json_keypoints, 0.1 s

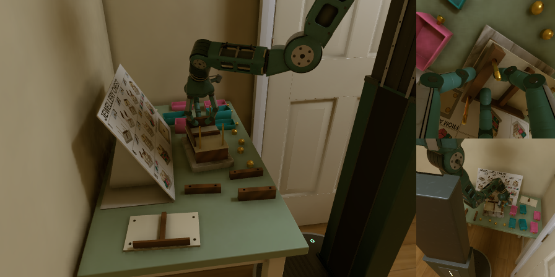R 417 -253 899, -2 2 -100, -4 100 2, 30, tips 0 -25 152, 19 11 152, -19 11 152. Base. Camera 592 627 1331, -19 -85 -49, -97 23 -1
{"arm": {"points": [419.7, -255.3, 1019.3, 418.3, -278.0, 898.8, 416.2, -227.8, 899.9], "thumb": [0.0, -25.5, 152.0], "index": [19.3, 11.1, 151.8], "middle": [-19.4, 11.2, 151.6]}, "base": [0.0, 0.0, 0.000]}

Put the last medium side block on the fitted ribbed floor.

{"arm": {"points": [419.7, -255.3, 1022.8, 418.4, -278.6, 902.3, 416.2, -227.3, 903.4], "thumb": [0.0, -25.9, 152.0], "index": [19.8, 11.9, 152.2], "middle": [-20.3, 11.8, 152.2]}, "base": [0.0, 0.0, -0.001]}
